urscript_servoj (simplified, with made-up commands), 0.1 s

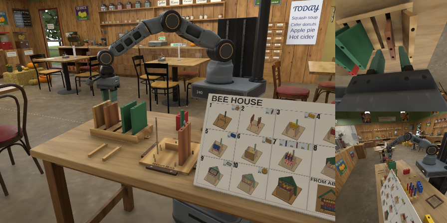R joints 33 56 65 0 58 -46, 554 -315 171, 0 0 -100, 23 -97 0, 36. Torso joints 578. Base. Camera 1210 562 468, -74 -59 -33, -62 78 -3
servoj([0.5693, 0.9834, 1.1415, 0.0044, 1.0137, -0.8084])
rq_move(156)
set_torso([0.578])
set_base([0.000, 0.000, 0.0000])

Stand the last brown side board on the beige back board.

servoj([0.5692, 0.9971, 1.1389, 0.0042, 1.0025, -0.8084])
set_base([0.000, 0.000, 0.0002])
